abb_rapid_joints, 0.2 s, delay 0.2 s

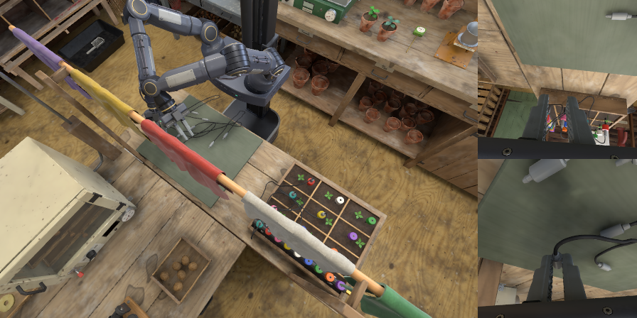R joints 14 47 32 94 -52 21 -4, 604 -60 61, 46 43 -78, -72 70 -4, 11. L joints -18 51 22 64 108 -101 -53, 581 135 210, 18 66 -73, -98 14 -12, 20. Torso joints 509. Base. Camera 785 600 1018, -28 -26 -92, -59 80 -5
T_ROB_R: MoveAbsJ [14.3,47.4,31.6,94.3,-51.5,20.7,-3.9], vmax, fine, tool0;
T_ROB_R: g_MoveTo 10.7;
T_ROB_L: MoveAbsJ [-17.6,51.5,21.6,64.2,107.8,-101.0,-53.2], vmax, fine, tool0;
T_ROB_L: g_MoveTo 19.6;
Set_torso [508.9];
Set_base [0.0,0.0,0.0];

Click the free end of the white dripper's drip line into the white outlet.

T_ROB_R: MoveAbsJ [18.9,29.5,28.1,108.3,-52.9,20.8,-3.8], vmax, fine, tool0;
T_ROB_R: g_MoveTo 0.0;
T_ROB_L: MoveAbsJ [-22.2,72.5,21.3,40.7,109.6,-103.4,-55.5], vmax, fine, tool0;
Set_base [0.0,0.1,0.0];
